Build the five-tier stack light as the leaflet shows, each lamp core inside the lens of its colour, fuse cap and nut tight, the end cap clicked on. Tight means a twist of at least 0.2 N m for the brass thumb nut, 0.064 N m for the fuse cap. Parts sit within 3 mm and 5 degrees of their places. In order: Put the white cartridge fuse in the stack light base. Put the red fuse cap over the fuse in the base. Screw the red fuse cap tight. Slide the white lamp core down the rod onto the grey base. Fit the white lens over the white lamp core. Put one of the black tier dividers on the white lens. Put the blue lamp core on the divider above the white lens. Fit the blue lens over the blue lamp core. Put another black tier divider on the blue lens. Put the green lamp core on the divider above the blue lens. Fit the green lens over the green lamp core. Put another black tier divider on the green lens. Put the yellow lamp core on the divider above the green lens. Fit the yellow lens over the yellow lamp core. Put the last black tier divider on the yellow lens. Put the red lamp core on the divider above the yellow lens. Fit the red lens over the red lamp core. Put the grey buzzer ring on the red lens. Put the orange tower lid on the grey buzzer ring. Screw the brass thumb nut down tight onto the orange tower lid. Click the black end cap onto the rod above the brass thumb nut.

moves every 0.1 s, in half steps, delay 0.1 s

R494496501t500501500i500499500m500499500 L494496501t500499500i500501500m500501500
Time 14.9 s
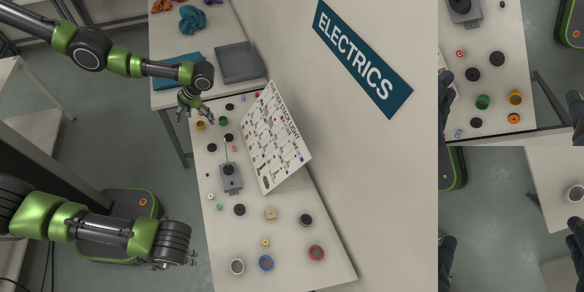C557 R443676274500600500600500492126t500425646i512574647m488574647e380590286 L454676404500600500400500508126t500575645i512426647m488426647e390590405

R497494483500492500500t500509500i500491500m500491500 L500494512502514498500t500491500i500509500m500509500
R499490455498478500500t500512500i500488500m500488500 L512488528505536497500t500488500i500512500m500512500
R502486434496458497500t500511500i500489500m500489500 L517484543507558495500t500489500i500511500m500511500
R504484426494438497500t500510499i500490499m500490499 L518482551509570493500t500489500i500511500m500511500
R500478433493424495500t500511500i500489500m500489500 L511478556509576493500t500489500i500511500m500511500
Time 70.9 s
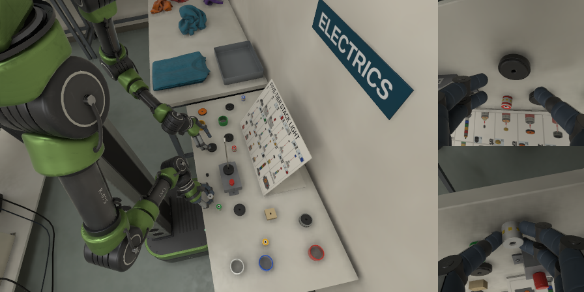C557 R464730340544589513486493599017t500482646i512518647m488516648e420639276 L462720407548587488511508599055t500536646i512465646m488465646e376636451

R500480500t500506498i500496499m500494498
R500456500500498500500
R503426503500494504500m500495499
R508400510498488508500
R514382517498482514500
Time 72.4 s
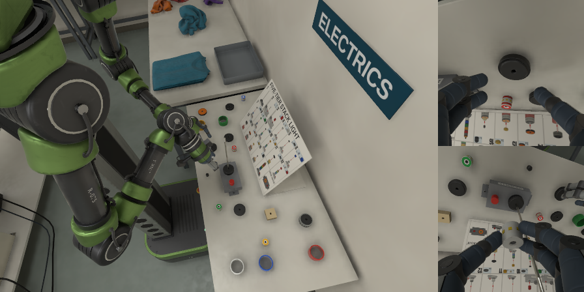C557 R475668355524594526442492581016t500483646i512517647m488515647e412641284 L462720407548587488511508599055t500536646i512465646m488465646e376636451

R549424566507478490500
R548454564505486494500
R539480555
R524494533
R510498516503500499500
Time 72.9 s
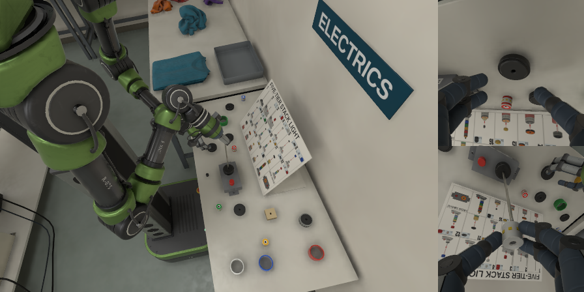C557 R485656368524591533432492573016t500483646i512517647m488515647e420646299 L462721407548587488511508599055t500536646i512465646m488465646e376636451

hold
hold
R499500497501500498500
hold
hold
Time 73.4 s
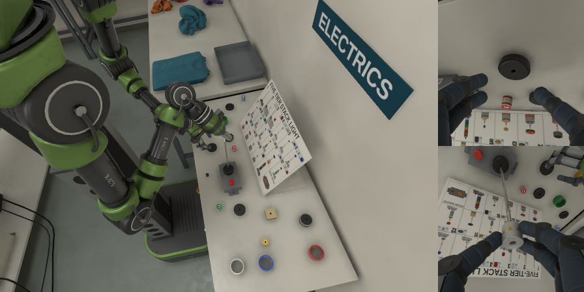C557 R486656369525591533432492573016t500483646i512517647m488515647e420646299 L462720407548587488511508599055t500536646i512465646m488465646e376636451

R500506500498500499500
R499512502496500500500
R499518502496500500500
R500520500i500495498
R500522500
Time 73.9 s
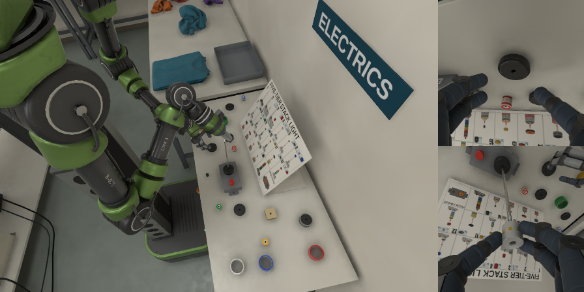C557 R486658369525591532432493573016t500483646i512517647m488515647e420646299 L462720407548587488511508599055t500536646i512465646m488465646e376636451

R499528497
R498546499
R498570499
R498598499
R501620498
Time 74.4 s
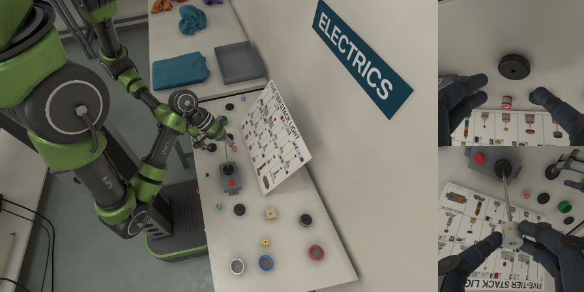C557 R486668369525592531432494573016t500483646i512517646m488515647e418645294 L462720407548587488511508599055t500536646i512465646m488465646e376636451

R501634498
R499640497
R498640499
R498638499
R498622499
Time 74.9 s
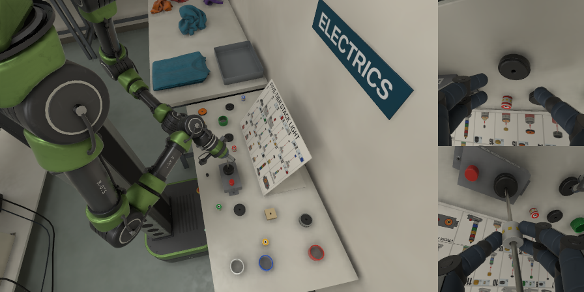C557 R486698369525592531432494573016t500483645i512517646m488515647e416644291 L462720407548587488511508599055t500536646i512465646m488465646e376636451

R499602497
R498574499
R498550499
R498532499
R501520498
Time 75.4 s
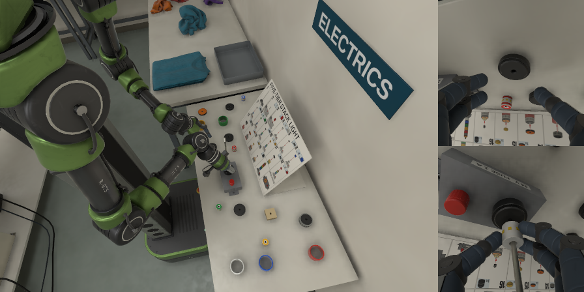C557 R486716369525592531432493573016t500483645i512517646m488515647e416644292 L462720407548587488511508599055t500536646i512465646m488465646e376636451

R501512498
hold
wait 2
Rt500503499i500498499m500498499
R498498499t500501500i500500501m500499500
R498492499t500498500i500502500m500502500
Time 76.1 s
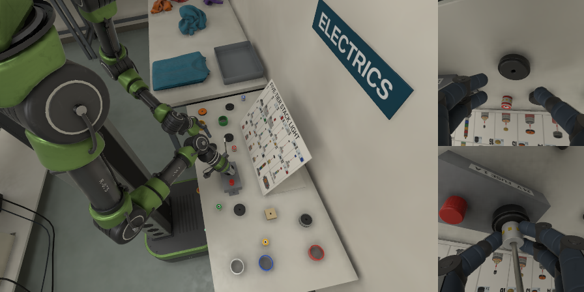C557 R486718369525592531432494573016t500483645i512518646m488516647e417644293 L462721407548587488511508599055t500536646i512465646m488465646e376636451

R496484498t500497500i500503500m500503500
R487470490t500496500i500504500m500504500
R475462478t500492500i500508500m500509500
R469458466500502500500t500485500i500515500m500516499
R471462454500506500500t500484500i500515500m500517499
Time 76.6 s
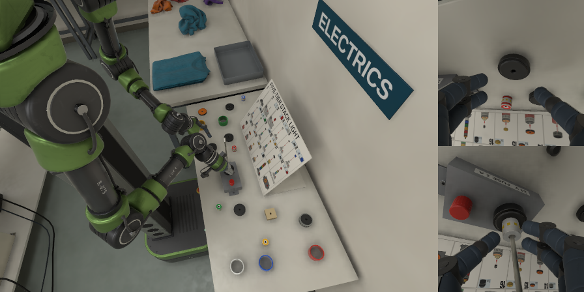C557 R483713367525592531432494573029t500477646i512523647m488522647e415643290 L462721407548587487511508599055t500536646i512465646m488465646e376636451

R482474433500518500500
R497490411500534500500
R512504398499552497500
R521512395499568497500
R526516395499576497500
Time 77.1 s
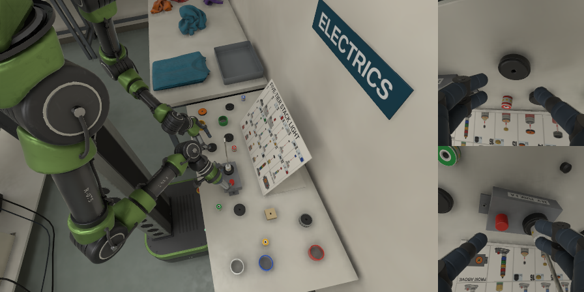C557 R482710347533591523455494589057t500463646i512536647m488536646e407639282 L462720407548587488511508599055t500536646i512465646m488465646e376636451

R528516394498580499500
R528516394496580498500
R528516394496580498500
R527516392496580498500
R527514389496580498500
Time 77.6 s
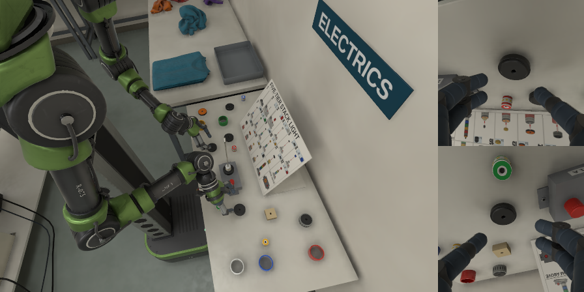C557 R489714324541591500513495599057t500463646i512536647m488537646e401641292 L462720407548587488511508599055t500536646i512465646m488465646e376636451

R521512386496580500500
R517510385496580500500
R510508382497580501500
R504506381498580499500
R494504378498572499500
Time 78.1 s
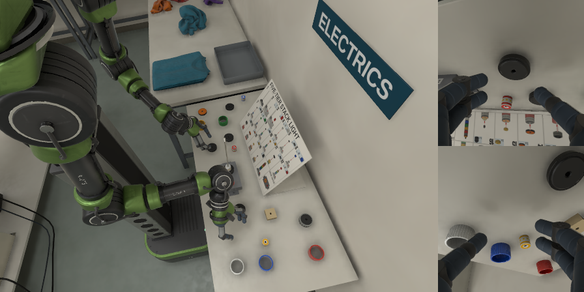C557 R492716298534591476566496575057t500463646i512536647m488537646e403643306 L462720407548587488511508599055t500536646i512465646m488465646e376636451

R485506379496558500500
R482512395497538501500
R482518419497522501500
R488516453
hold
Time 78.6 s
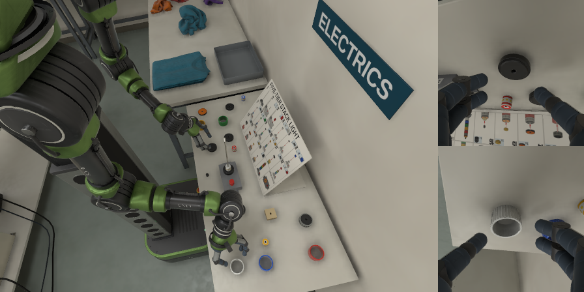C557 R489718278525591466584497553057t500463646i512536647m488537646e407644314 L462720407548587488511508599055t500536646i512465646m488465646e376636451

hold
hold
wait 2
R505510489
R511522481
R512536479
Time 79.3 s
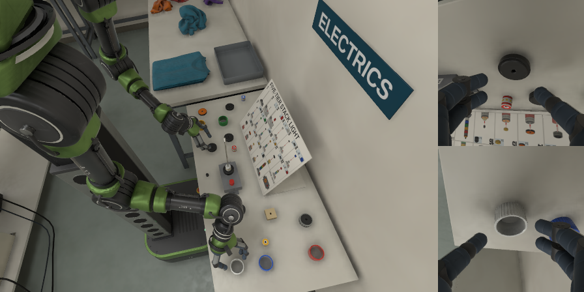C557 R489720276525591466585497553057t500463646i512536647m488537646e409645315 L462720407548587488511508599055t500536646i512465646m488465646e376636451

R507544484
R505544489
R502538495
R501524498
hold
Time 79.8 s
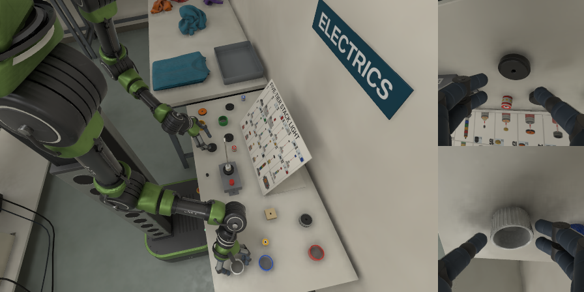C557 R491729273525591466585497553057t500463646i512536647m488537646e413646315 L462720407548587488511508599055t500536646i512465646m488465646e376636451

hold
hold
Rt500504500i500496500m500496500
R498500499t500505500i500495500m500495500
Rt500505500i500495500
Rt500505500i500495500m500495500
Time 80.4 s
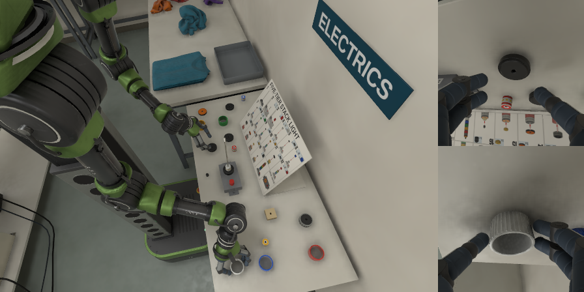C557 R491730273525591466585497553049t500467646i512533647m488533646e413646315 L462720407548587488511508599055t500536646i512465646m488465646e376636451

Rt500505500i500495500m500495500
Rt500505500i500495500m500495500
Rt500501500i500499500m500499500
R499496502t500505498i500497499m500497499
R501480507500498500500t500509498i500494499m500495499
R506458516500494500500t500511497i500491498m500493498
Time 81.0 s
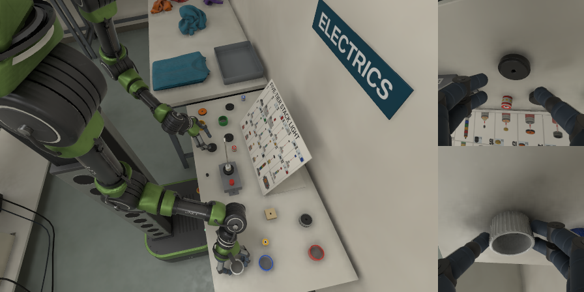C557 R491729273525591466585497553044t500469646i512531647m488530647e413646315 L462720407548587488511508599055t500536646i512465646m488465646e376636451

R513440543500484500500
R520432571502474501500m500492499
R522432587504462502500
R522436587504456502500m500492499
R521440584505452504500
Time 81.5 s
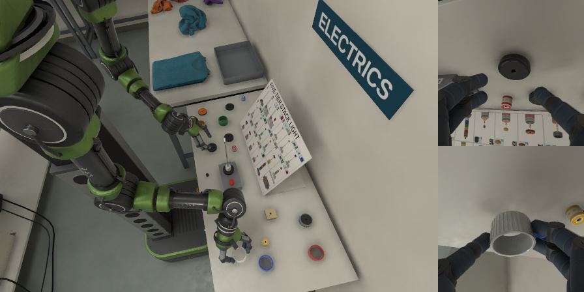C557 R494716286530591471574497567043t500470645i512531647m488530647e407644311 L462720407548587488511508599055t500536646i512465646m488465646e376636451

R521440584505452504500
R520438586505450504500
R520436586505450504500
R520434586505452504500
R518432585503452503500
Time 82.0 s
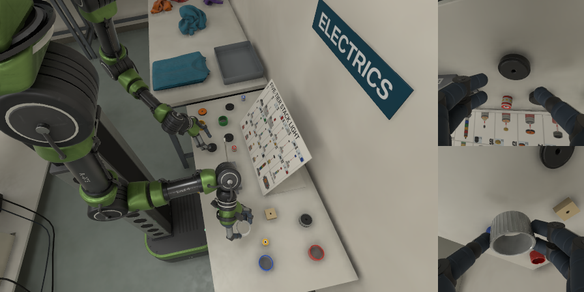C557 R499703305534593485546497589043t500470645i512531647m488530647e405644305 L462720407548587488511508599055t500536646i512465646m488465646e376636451

R516432584503452503500
R515432584501450503500
R514432581502452501500
R511432577502452501500
R510432575502452501500
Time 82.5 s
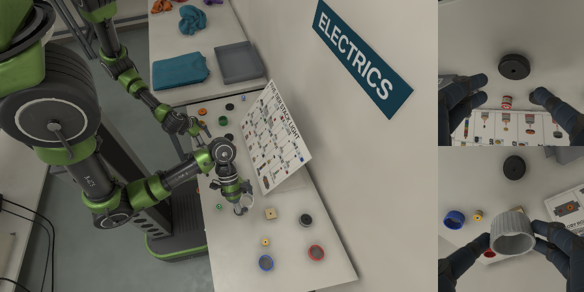C557 R502689322535594498515497599043t500470645i512531647m488530647e408644302 L462720407548587488511508599055t500536646i512465646m488465646e376636451

R508432574502450501500
R504432572501450498500
R501432571501452498500
R500434568502452496500
R498434567503452497500
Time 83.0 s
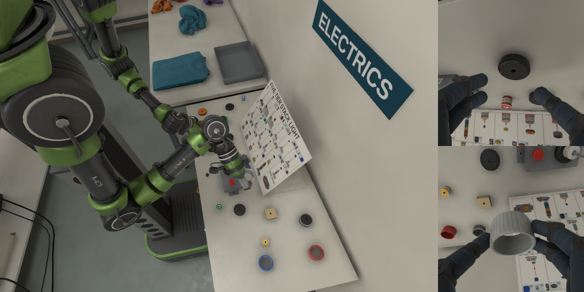C557 R504673340534593512475497597043t500470645i512531647m488530647e414645302 L462721407548587488511508599055t500536646i512465646m488465646e376636451

R493434567503450497500
R487432567503450497500
R476430572503452497500
R462430577503454497500
R438446577503460497500
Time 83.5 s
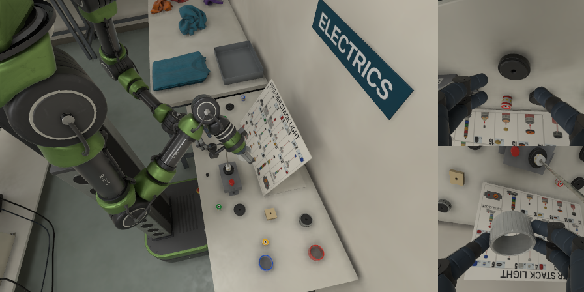C557 R502660354529593524444496583043t500470645i512531647m488530647e418646303 L462721407548587488511508599055t500536646i512465646m488465646e376636451

R422466570503468497500
R421494552503478499500
R436512534
R460516519
hold
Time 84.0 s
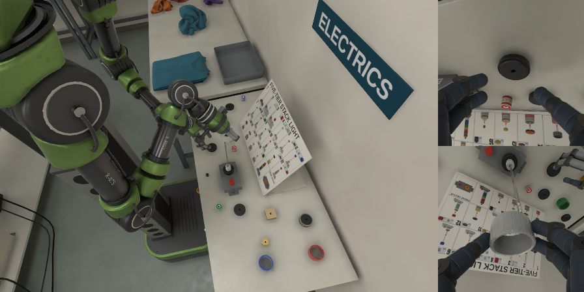C557 R488654368525592531427497569043t500470645i512531647m488530647e421646300 L462721407548587487511508599055t500536646i512465646m488465646e376636451

hold
hold
hold
R500522500503500499500
R502548501505500498500 L498500499500502500500
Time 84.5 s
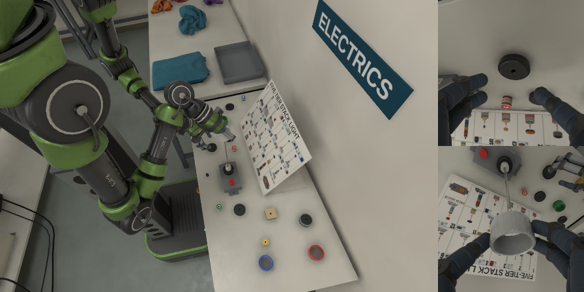C557 R486655369524592532427496568043t500470645i512531647m488530647e420646298 L462721407548587487511508599055t500536646i512465646m488465646e376636451

R500582500
R498608499
R499624497
R499632497
R499634497
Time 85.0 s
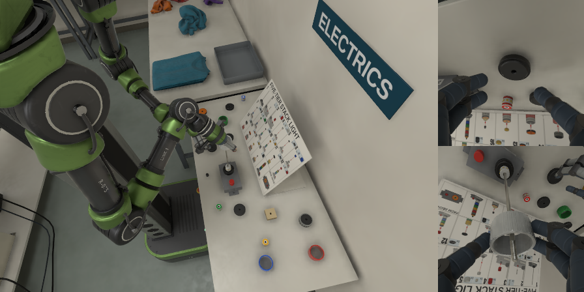C557 R486676369525591533427495568043t500470645i512531647m488530647e415643290 L462721407548587487512508599055t500536646i512465646m488465646e376636451

R498634499 L501500498
R498634499 L509506500
R498630499 L516514499
R499614497 L519524498
R499594497 L517530497
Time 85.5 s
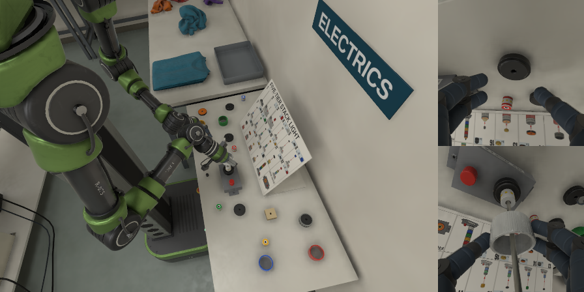C557 R486705369525591534427495568043t500470645i512531647m488530647e415643290 L463722407547587487512508599055t500536646i512465646m488465646e376637448

R499566497 L513534500
R498546499 L510536498
R498528499 L504532500
R498518499 L502528501
R500510500 L500516500
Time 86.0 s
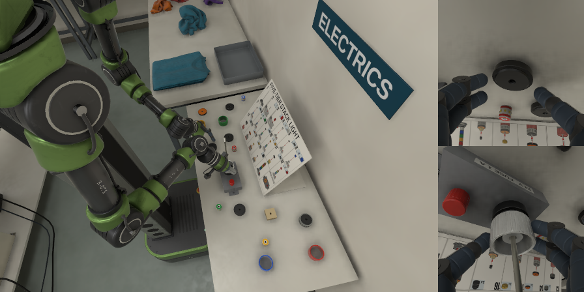C557 R486718369525591534427495568043t500470645i512531647m488530647e416644291 L466729406548587487512508599055t500536646i512465646m488465646e379639444

hold
L498502499
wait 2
Rt500504499i500495499m500496499 Lt500495500i500505500m500505500
Rt500500501i500499500m500499500
Rt500499500i500502500m500502500 Lt500495500i500505500
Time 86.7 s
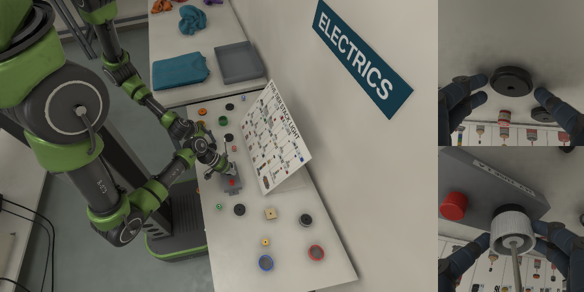C557 R486718369525591534427495568043t500470645i512531647m488530647e416644291 L466731406548587487512508599052t500535646i512466647m488466646e379639444

R500500500t500497500i500503500m500503500 Lt500495500i500505500m500504500
R500494500t500497500i500504500m500504500 Lt500497499i500502500m500501500
R499486497500502500500t500491500i500508500m500508500 Lt500497499i500503500m500501500
R491476491t500491500m500508500 Lt500496499m500502500
R481470483 Lt500497500i500503500
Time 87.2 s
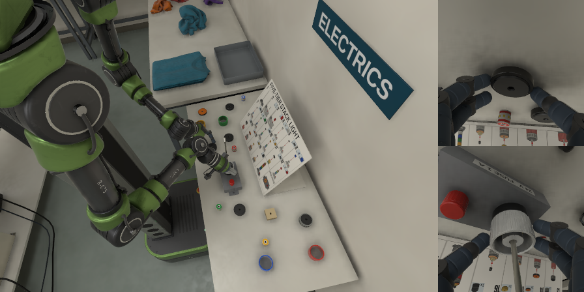C557 R486717369525591534427495568052t500466645i512535647m488534647e416644291 L466731406548587487512508599045t500532645i512469647m488470646e379639444

R476464476
R473464468
R482470457
R496482441497502501500 L500498500
R515494423496504505500 L501480498
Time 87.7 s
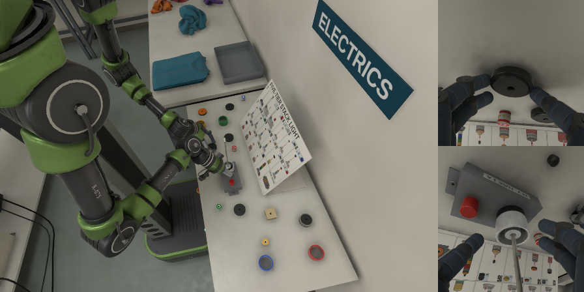C557 R481710362525591533428495569064t500459645i512540647m488540647e410640283 L466731406548587487512508599044t500531645i512469647m488472646e379639444

R532504411492508507500 L499456497500502500500t500497499i500505499
R544510404489510510500 L501424494500504500500
R552514401488512512500 L501398487500508500500
R560514402487514514500 L505382480500514500500
R564516404488516512500 L509374476500518500500
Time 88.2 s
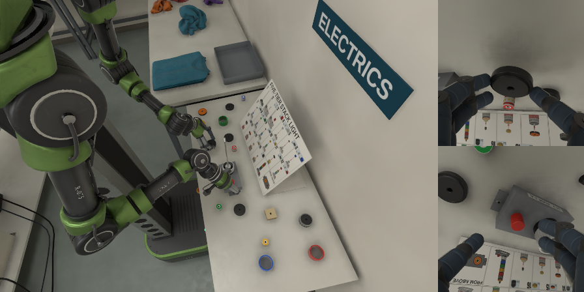C557 R488711345521594527432494573064t500459645i512540647m488540647e400639288 L466720405547587486514508599043t500531645i512469647m488472646e376637447

R568516404489514510500 L514374474500522500500
R568516404490514507500 L520372472500524500500
R568516404494510504500 L525374474500526500500
R565514402497508501500 L530374474500526500500
R560512398500506496500 L537376477500526500500
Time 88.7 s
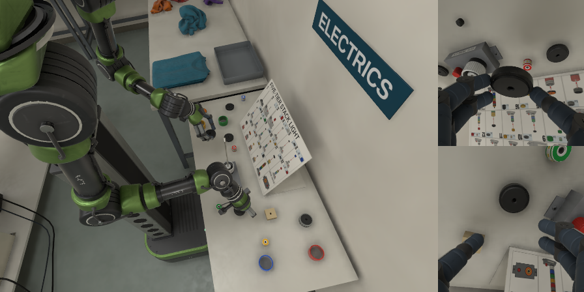C557 R502715324516597519440494580064t500459645i512540647m488540647e401643305 L469692400544587479530508595043t500531645i512469647m488472646e373636449

R555510393502504492500 L545378479500524500500
R546508389504502486500 L555382477500524500500
R536506387507500485500 L560388470500524500500
R523504383507498484500 L555404448500524500500
R512502382508498482500 L544424423500524500500
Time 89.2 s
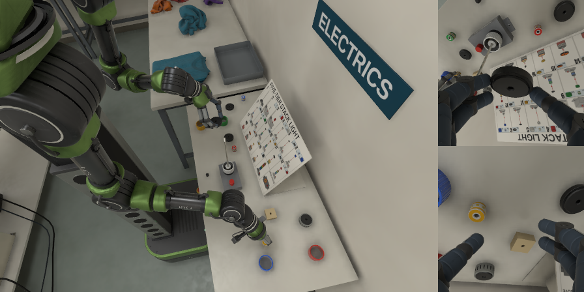C557 R514717298523595523441495581064t500459645i512540647m488540647e409645317 L480664393538588470548509587043t500531645i512469647m488472646e383643435

R498502385507500484500 L527450402500520500500
R492504393506500487500 L513472394500516500500
R488508411502500490500 L508490405500510500500
R491510434 L507500426
R493508462 L507504457
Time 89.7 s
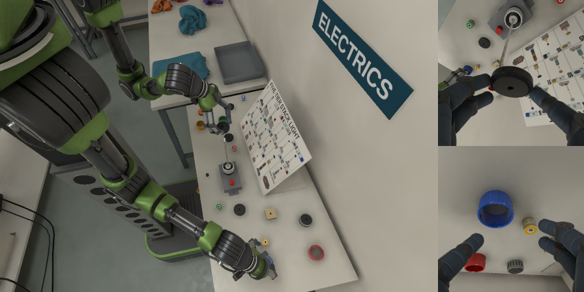C557 R515718277531591528440496580064t500459645i512540647m488540647e415646320 L486656375534588466559508581043t500531645i512469647m488472646e398646428

R495504482
hold
hold
R499498502500500500500
L497498501
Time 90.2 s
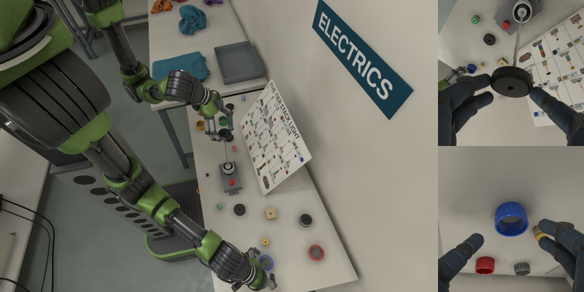C557 R514719272532591527440497580064t500459645i512540647m488540647e418646320 L487656369534588466559509580043t500531645i512469647m488472646e402647426

hold
hold
L497498503
R498498504
hold
hold
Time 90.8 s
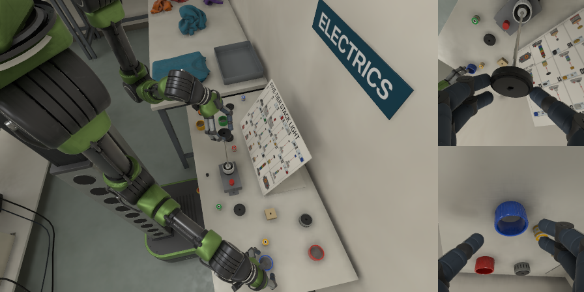C557 R514719273532591528440497580064t500459645i512540647m488540647e417646320 L487656370534588466559509580043t500531645i512469647m488472646e402647426

hold
hold
L497506501498500499500
L497512501497500501500
L497518501
L498518499
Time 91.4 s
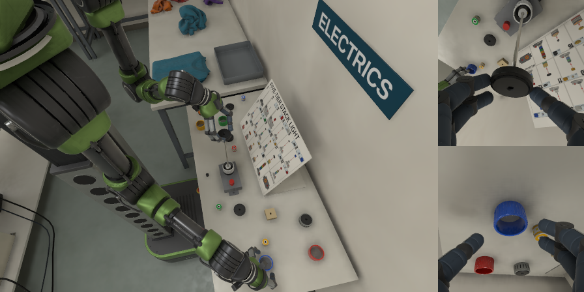C557 R514719273532591528440497580064t500459645i512540647m488540647e417646320 L486658370533588465559509580043t500531645i512469647m488472646e401647427

L498520499
L497522501
L497534501
L497550501
L497580501
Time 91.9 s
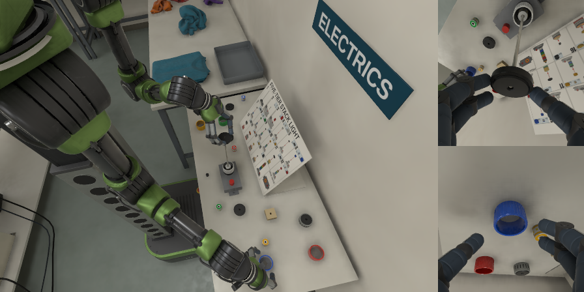C557 R514719273532591528440497580064t500459645i512540647m488540647e417646320 L487665369533588465559510580043t500531645i512469647m488472646e398646429

L497606501
L497624501
L497632501
L497632501
L497630503
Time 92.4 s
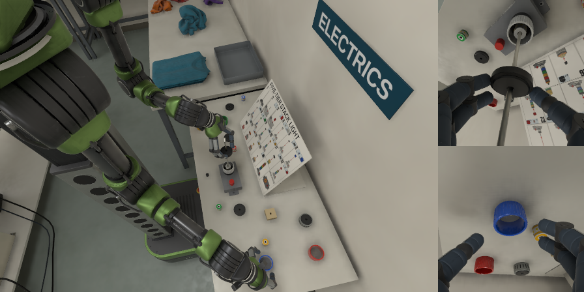C557 R514719273532591528440497580064t500459645i512540647m488540647e417646320 L487688369533588465559510580043t500531645i512469647m488472646e395645432

L497612501
L497592501
L497566501
L497546501
L497528501
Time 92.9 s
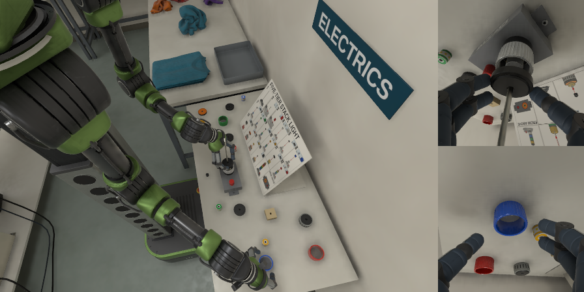C557 R514719273532591528440497580064t500459645i512540647m488540647e417646320 L486710369533587465559510580043t500531645i512469647m488472646e395645432

L497518501
hold
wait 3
Lt500499500i500503500
Lt500499500i500501500
Lt500502500i500498500m500498500
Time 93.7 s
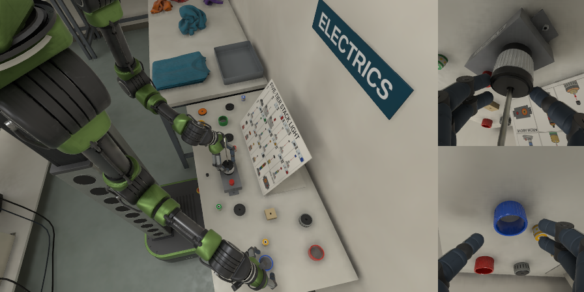C557 R514719273532591528440497580064t500459645i512540647m488540647e417646320 L486712369533587465559510580044t500531645i512468647m488472646e395645432

Lt500503500i500497500m500497500
L497492501t500504500i500496500m500495500
L497482503
L484470510t500503500i500498500m500495500
L471464520
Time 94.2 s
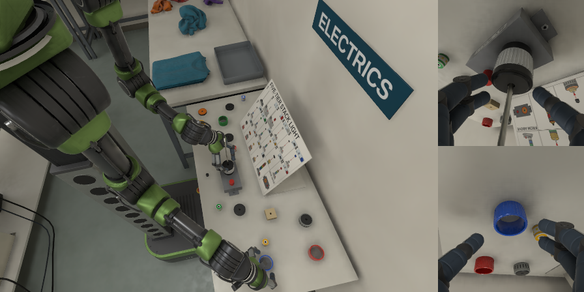C557 R514719273532591528440497580064t500459645i512540647m488540647e417646320 L486711370533588465559510580052t500535645i512465647m488468646e394645432

L462464531
L462470544500496500500
L473484569500490500500
L487498591500480500500
L500508606500470500500
